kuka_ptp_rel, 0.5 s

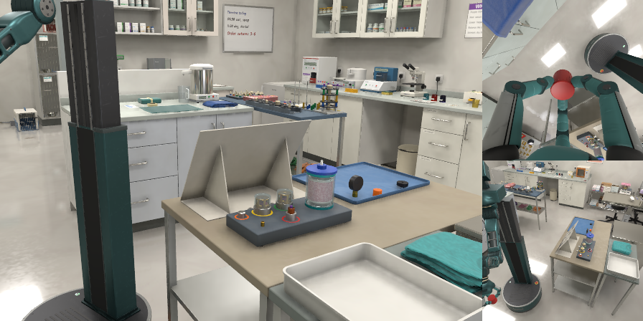R joints -18 50 91 -12 -102 -168, 603 150 369, 0 0 -100, -100 0 0, 33, tips 0 -25 152, 21 12 152, -22 13 152. Torso joints 830. Base. Camera 829 1445 508, -76 -59 -26, -62 79 1

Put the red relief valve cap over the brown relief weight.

PTP_REL {A1 -0.01, A2 0.14, A3 -0.20, A4 0.00, A5 0.05, A6 0.02}
GRIP(18.4)
SET_middle({middle_x -0.1, middle_y 0.0, middle_z 0.1})
SET_base({forward 67.5, left 8.2, turn_left 14.39})
